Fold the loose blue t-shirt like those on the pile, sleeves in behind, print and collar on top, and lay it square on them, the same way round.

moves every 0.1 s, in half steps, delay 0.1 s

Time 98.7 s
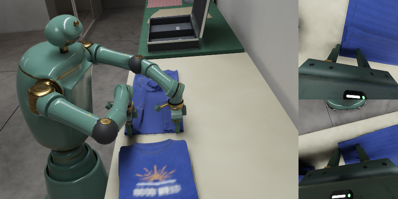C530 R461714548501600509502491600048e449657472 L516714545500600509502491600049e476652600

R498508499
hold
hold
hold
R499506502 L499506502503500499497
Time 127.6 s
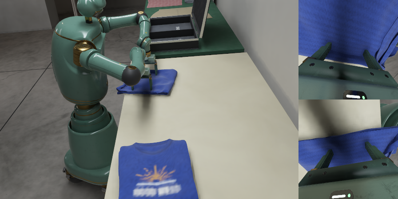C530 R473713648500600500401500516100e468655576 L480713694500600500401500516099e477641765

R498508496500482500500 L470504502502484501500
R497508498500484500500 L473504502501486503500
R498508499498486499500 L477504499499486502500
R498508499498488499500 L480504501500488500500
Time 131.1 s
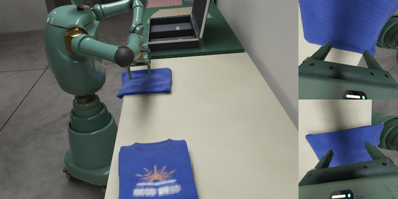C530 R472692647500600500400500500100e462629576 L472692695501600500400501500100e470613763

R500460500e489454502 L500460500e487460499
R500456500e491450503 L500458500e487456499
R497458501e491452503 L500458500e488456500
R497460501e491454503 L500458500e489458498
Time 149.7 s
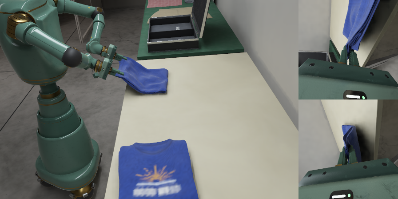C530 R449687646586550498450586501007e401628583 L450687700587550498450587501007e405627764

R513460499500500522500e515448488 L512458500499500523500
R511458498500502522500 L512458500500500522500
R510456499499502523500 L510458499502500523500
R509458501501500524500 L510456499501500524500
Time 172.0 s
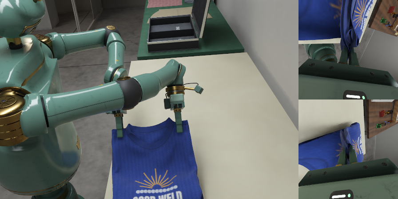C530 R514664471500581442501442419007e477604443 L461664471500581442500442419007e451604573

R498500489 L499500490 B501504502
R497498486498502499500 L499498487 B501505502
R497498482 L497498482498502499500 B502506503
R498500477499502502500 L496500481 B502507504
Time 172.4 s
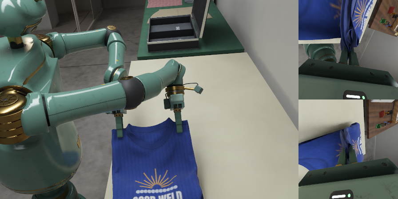C530 R514664471501581441501441419007e479604442 L461664471501581442501442419007e452605573

R499500476 L499500480 B502508504
R497498472500502500500 L498498477500502500500 B503509504
R495498471500502500500 L496498473 B503510505
R497500467 L495498471500502500500 B503511505
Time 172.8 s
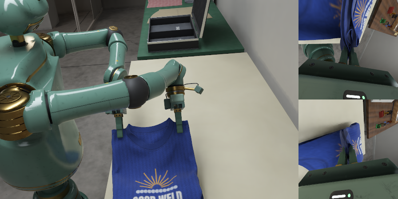C530 R514664471501581441501441419007e482602440 L461664471501581441501441419007e454605574

R496500466499502502500 L495498471 B503512506
R495498463500504500500 L497498467498502499500 B504513506
R496498462 L496500466498504499500 B504513506
R497500457500504500500 L495500463 B504514507
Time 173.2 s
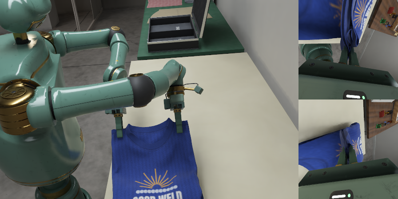C530 R514665471501581441501441419007e486600439 L461664471501581442501441419007e456606574

R495498456 L495498463500502500500 B504514507
R494498458497502501500 L495498463500504500500 B504514507
R496500455497504501500 L497498460 B505515508
R497500453 L495498459500502500500 B505516508
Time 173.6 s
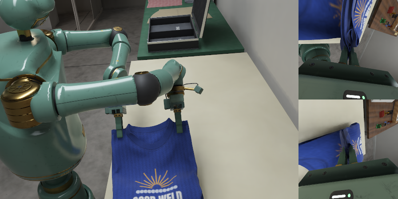C530 R514664471501581441501441419007e490599438 L461664470501581441500441419007e459607574

R497498453500504500500 L495500459500504500500 B505517508
R493498452500504500500 L493498460 B505516508
R493498452499504502500 L494498458497502501500 B504516508
R494500451499504502500e501502453 L495498456497504501500 B504517508
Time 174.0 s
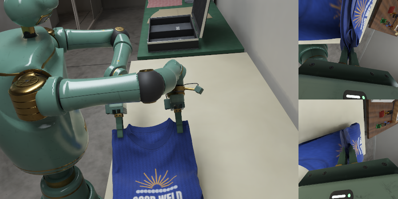C530 R515664471501581441500441419007e493597438 L461664471500581442501442419007e460607574

R495498452 L494498458 B505517508
R495498452500502500500 L495498459500502500500 B505516508
R495500452500504500500 L495500456500504500500 B505516508
R494500451499504502500 L494500458 B505516508
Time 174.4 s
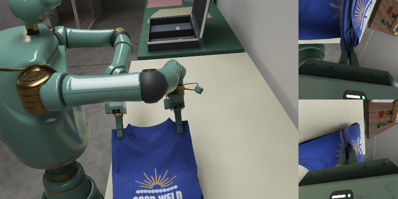C530 R515664471501581441501441419007e495597437 L461664471500581441501441419007e461608574

R494498453497504501500 L494498461498502499500 B505516508
R494498458 L496498462498502499500 B504515508
R495498459500504500500 L496498462500504500500 B504515507
R495498456 L495498463 B504515507
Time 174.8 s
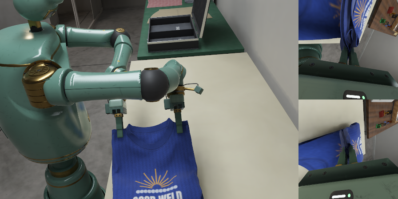C530 R514665471501581441501441419007e496596437 L461664471500581441501441419007e461609575

R495500459 L496498466500502500500 B504514507
R495500463499502502500 L495500468498502499500 B504513506
R497498465499504502500 L495500468498502499500 B504512506
R498498466 L497500472500502500500 B503511506
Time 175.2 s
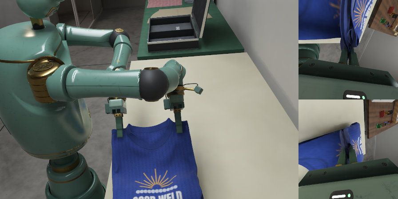C530 R514665471501581441501441419007e496596437 L461664471500581441501441419007e460609575

R497498467498502499500 L497498472500502500500 B503511505
R495498471498502499500 L496498473500502500500 B503510505
R495498475 L497498479500502500500 B503509505
R496500476500502500500 L497498479 B503508504
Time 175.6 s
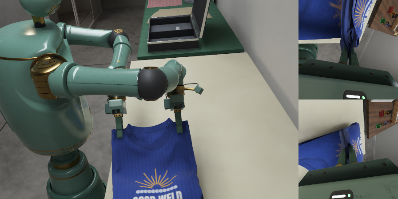C530 R514664471501581441501441419007e495596438 L461664471500581441501441419007e459610575

R499500480 L497500482498502499500 B502507503
R498500484 L498500484 B501506503
R497498486 L498498489 B501505502
R498498489 L498498492 B501504502
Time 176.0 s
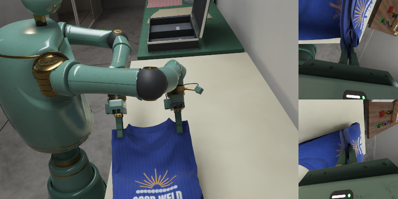C530 R514665471501581441501441419007e494596438 L461665471500581441501441419007e458610575

R498500492499502502500 L500498493 B501502501
R499500494 B501501501
hold
L497500501
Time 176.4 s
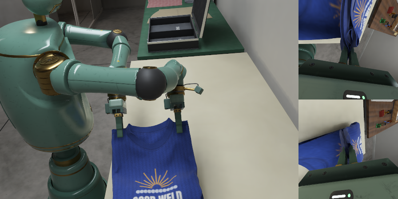C530 R514665471500581441501441419007e494596439 L461664471500581441501441419007e458610575

hold
hold
hold
hold
hold
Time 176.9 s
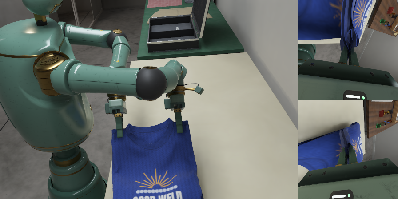C530 R515665471500581441501441419007e494596439 L461664471501581441501441419007e458610575

R498500506 L500502507
R499504513498500499500 L501504513498500499500
R500506519496500500500 L500506519496502500500
R500508522496500500500 L498508522
R499510523496500500500 L499512523496500500500
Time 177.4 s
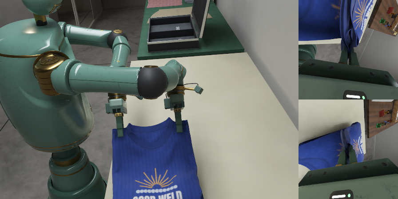C530 R515665473500580440501440420007e495596442 L461665473501580440500440420007e458611578

R498512525496500500500 L499514523496500500500
R499514528496498500500 L498516525494500501500
R499518528494498498500 L499518528494500501500
R498522525493500500500 L499522528493500500500
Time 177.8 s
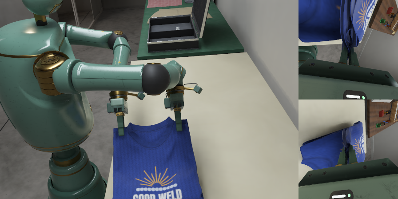C530 R515668478500578438500438422007e497597449 L461668478501578438500438422007e457615585

R498524525493500500500 L498524525493500500500
R499526523493500500500 L498528525493500500500
R499530523491500499500 L498532525491500499500
R499534523491500499500 L499534523491500499500
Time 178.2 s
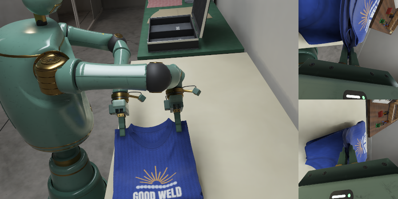C530 R514674484500574433501433426007e499601458 L461674484500574433501433426007e454621592

R499536523491500499500 L500536522490500501500
R499534521491500499500 L499536521490500501500
R499534521491498499500 L499536521491500499500
R499532521491498499500 L499534521491500499500
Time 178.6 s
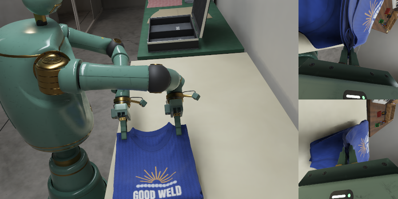C530 R514682489500569428500428431007e498607468 L461682489500569428501428431007e449628599

R498530518491500499500 L497532519491500499500
R499530516493500500500 L498530518491500499500
R500528514493500500500 L499530516493500500500
R500526514491498499500 L499528513492500502500
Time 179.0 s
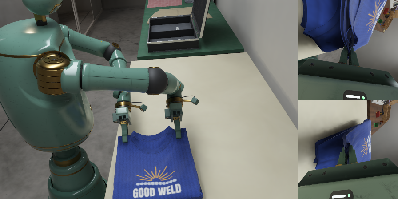C530 R514688493500565424500424435007e496614477 L461688492501565424500424435007e445634603

R499524513491498499500 L499526513492500502500
R498522511494500498500 L498522511493500500500
R499520509496500500500 L499520509494500498500
R499516509496500500500 L499518509496500500500
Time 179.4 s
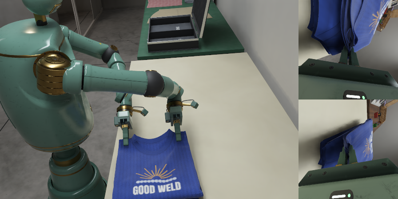C530 R514695496500560420500420440007e493620485 L461695496500560420500420440007e442638606

R498512506496500500500 L498514506496500500500
R498508503 L500508504
hold
hold
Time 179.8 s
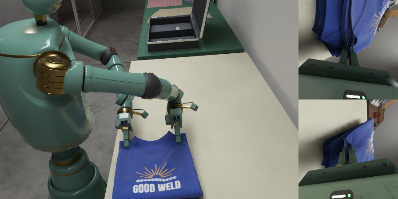C530 R514698497500557418500418443007e490624488 L461697497501557418500418443007e439640606

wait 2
R501500503 L499500502500500500500
R501500506 L498500506
R499500509498500499500 L499502509
R498500511 L498502511500500500500
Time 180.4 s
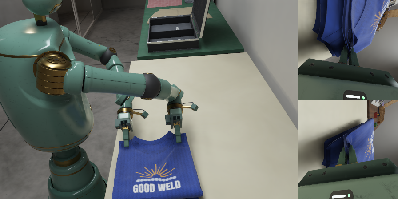C530 R514698498500557418500418443007e490624489 L461698497501557418500418443007e439640607

R499500509497500501500 L500502512
R499500509 L500502512500500500500
R499500509 L499502509
R500500507 L500502507500502500500
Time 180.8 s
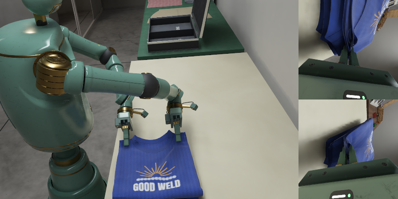C530 R514698500500556417500417444007e488625492 L461698499501556417501417444007e438641609

R500500504 L501502506
L501502506500500500500
L501502503
hold
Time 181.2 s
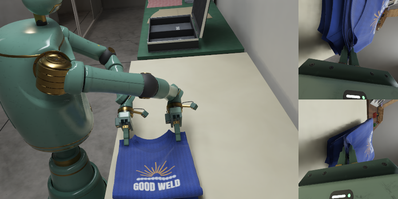C530 R514698500500556417500417444007e488626493 L461698500500555417501417445007e437641609

hold
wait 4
R499498502 L499498502
hold
hold
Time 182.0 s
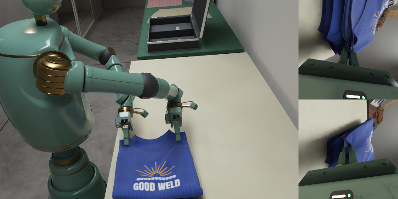C530 R514698500500556417500417444007e488626493 L461698500500555417501417445007e437641610

hold
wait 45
R500498500 L500500500
R500496500500500500497 L500498500500500500497
hold
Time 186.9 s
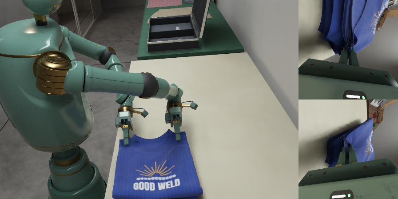C530 R514698501500556417500417444007e488626493 L461698500500556417501417444007e437641610

L500498500501500498504
R499498502
hold
L499500502
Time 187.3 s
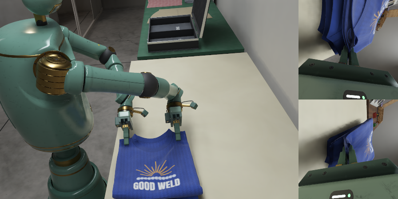C530 R514698501500556417500417444006e488625493 L461697500501556417500417444006e438641610

hold
R498498506 L500498507
R499496516 L499498516
R499496523 L498496525
R499494528 L499496528
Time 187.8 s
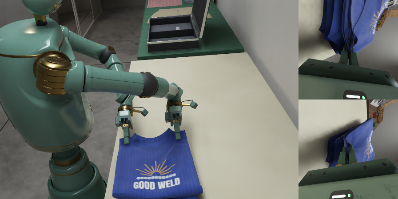C530 R514697502500556417500417444006e487625494 L461697502501556417500417444006e437640611

R499492531498498499500 L499494531
R499490531 L498492532
R498488532 L498488532
R498486532 L498486532
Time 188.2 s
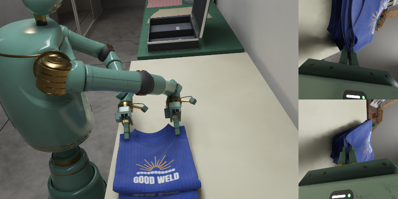C530 R514696509501556417500417444006e483626501 L461696508501556417500417444006e435639617

R498484532 L498482532
R498480532 L499480531
R499476531503500499500 L500476529502500501500
R500474529504500500500 L499474528504500500506e504466524
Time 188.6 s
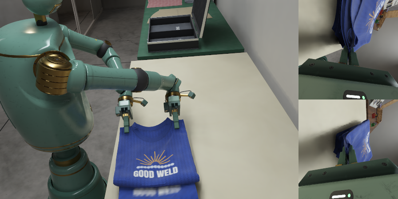C530 R514693516501556417501417444006e478627508 L461692516501556417500417444006e432636623

R500468526509500501500 L498468525509500501500
R498462525514500500500 L498460525514500500500
R501456517517500499500 L500456519519500500500
R501456510519500500500 L500456512519500500508
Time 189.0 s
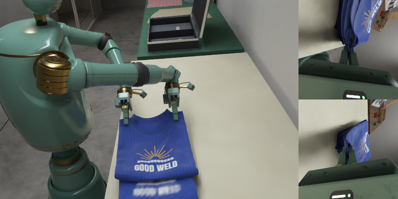C530 R514686522501562421501421438006e481620508 L461686522501562421501421438006e434626628

R500458504519500500500 L500456504519502500500
R497458501516500501500 L500458500516502501500
R498456499516502501500 L499458497516500501500
R499456497516502501500 L499456497516500501500
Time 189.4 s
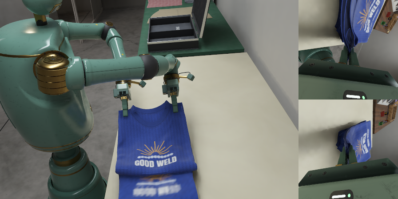C530 R514676524501572431501431428006e490610499 L461676523501572430500430428007e440614627

R499456494516500501500 L498456496516500501500
R499458494514500500505 L499458494514500500490
R499460494513502501500 L498460492514500500500
R498462492513502501496 L498460492514500500503
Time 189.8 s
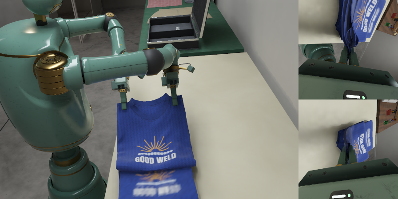C530 R514668523501579439501439421006e495601490 L461668523501579438501438421007e445602624

R498464492513500501500 L498462492514502500500
R499464490513500501500 L499464490513502501500
R499466490512500500500 L500466488512500500500
R498470489510500499500 L499468487512500500500
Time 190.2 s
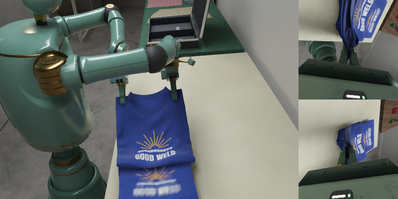C530 R514659521501586448501448414007e497595481 L461659521500585448501448415008e449591618

R499472487509500501500 L498470489510500499500
R499474487509500501504 L498472489509500501500
R499476490507500500500 L499476487507500500500
R499480490506500502497 L499480490507500500500
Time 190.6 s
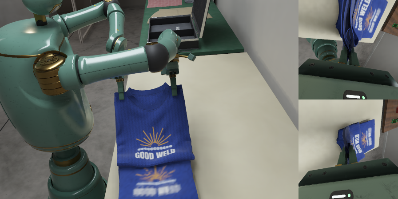C530 R514653519501589455501455411011e498591474 L461653519500589455501455411008e451582612

R500486493504502500500 L499488494
L498494496
R497498501500500500500 L498498499
hold
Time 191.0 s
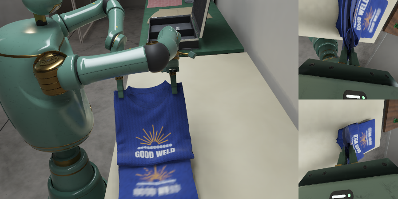C530 R514650517500591458500458409008e499590471 L461650517500591458501458409008e451579609

hold
hold
hold
R500498500
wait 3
L500500500500500500495
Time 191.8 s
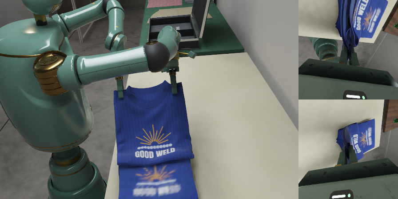C530 R514650517500591458501458409008e499590471 L461650517500591458501458409008e451579609

hold
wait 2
L497498501
hold
hold
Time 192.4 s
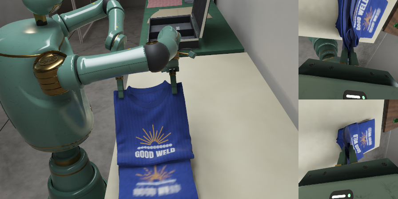C530 R514650517500591458501458409008e499590471 L461650517500590457501457410006e451579609

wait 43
R498498499 L499498497
R499492494 L500492493
R499486490 L499486490
R500484486 L499482487
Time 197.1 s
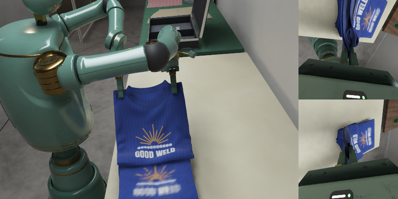C530 R514649517500591458501458409008e499589470 L461649516500590457501457410006e451579609

R499482483497500501500 L500480486
R499478483 L500478481498500499500
R500476481 L500478478
R501476477 L498476477
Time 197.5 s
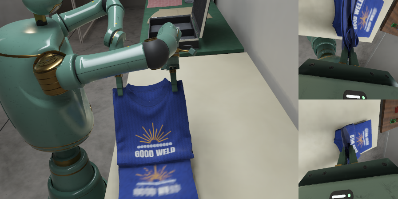C530 R514645513500590457501457410008e498586467 L461645513500590457501457410006e452576606

R500474474498500499500 L499474476497500501500
R498474473497500501500 L500474474
R498472473 L501474472
R501472469497500501500e492470476 L499472468498500499500
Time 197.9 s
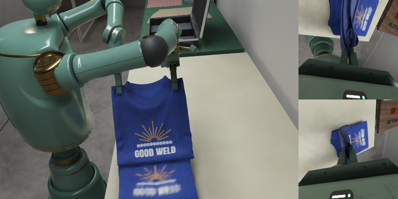C530 R514640507500590456501456410008e498582463 L461640507500590456501456410006e452574602

R500472467e491468480 L500472467
R500472467 L500472467
R501472465 L501474465497500501500
R502472463497500501500e487468475 L501474462
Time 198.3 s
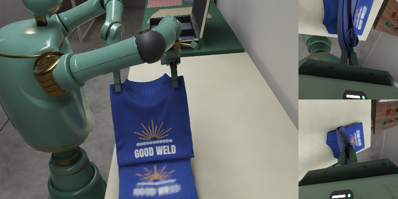C530 R514635501500589455501455411008e496576457 L461635501500589455501455411006e453571596

R501474462e486468474 L499474461
R499474461e485472471 L501474462498500499500
R499476461498502499500e486480467 L499476461
R501478462 L501478462
